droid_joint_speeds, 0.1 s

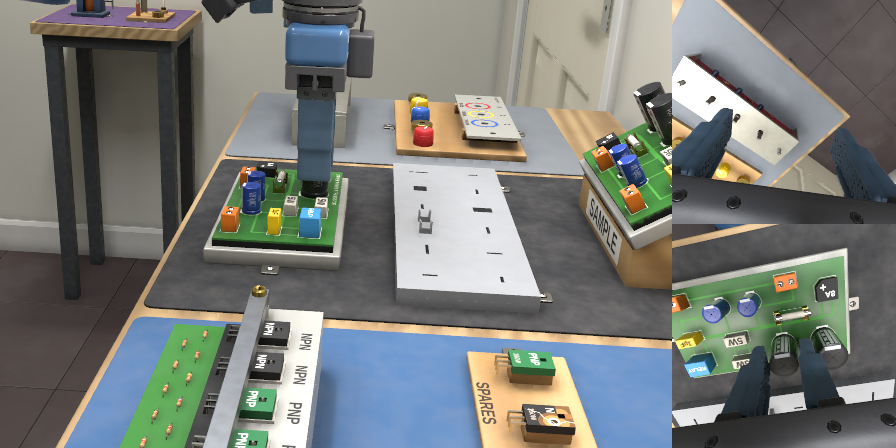R joints -1 3 98 0 -101 31, 455 -210 53, 0 0 -100, 50 87 0, 30. L joints -11 23 84 0 -107 11, 561 119 129, 0 0 -100, 0 100 0, 94. Torso joints 802. Base. Camera 120 -878 298, 44 82 -38, 89 -46 4

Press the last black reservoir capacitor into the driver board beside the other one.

[-0.03, 0.03, 0.44, 0.00, -0.47, 0.03, 0.25, 0.00, 0.00, 0.01, 0.00, 0.00, 0.00, 0.00, 0.000, 0.000, 0.000, 0.00]
